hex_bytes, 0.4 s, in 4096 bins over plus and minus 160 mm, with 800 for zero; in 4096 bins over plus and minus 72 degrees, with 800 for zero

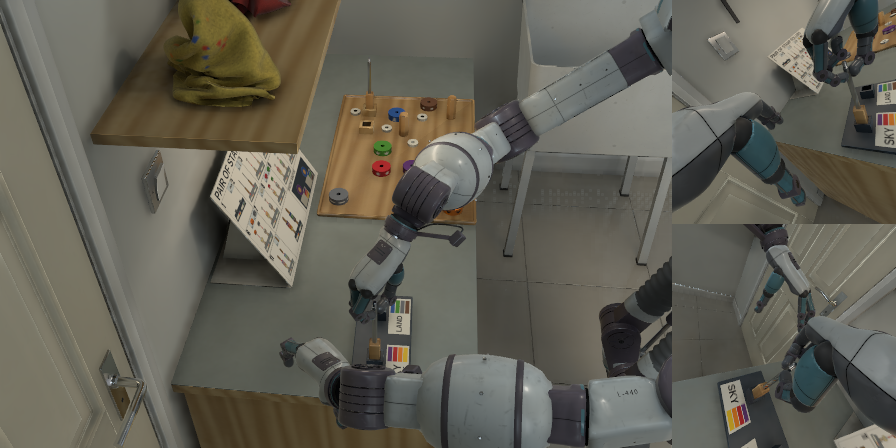R 28 1062 912, -8 99 -5, -76 -10 -64, 0, tips 24 43 133, 27 68 135, 9 56 78. L -73 1076 760, -15 97 20, 57 26 -78, 119, tips 22 14 152, 30 -130 154, 6 -130 154. Base. Camera 1225, -3 67 74, 100 4 0

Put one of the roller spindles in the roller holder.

7FE7FF7FE800800800F827F176E82A7E088B82D800800800800800800800800800000800800800800800800800800800800800800
